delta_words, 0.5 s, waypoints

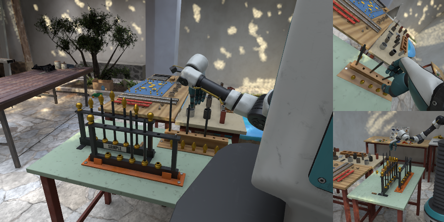R 140 308 873, 0 100 0, 29 0 96, 33, tips 15 23 124, 21 70 126, 4 71 125, -12 71 121, -27 73 109. Base. Camera 585, 1 38 93, 100 -4 0

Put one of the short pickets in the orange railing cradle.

R right 77 away 43 cw 17t500499500i500501500m500500500r500500500l500499500 B500500500
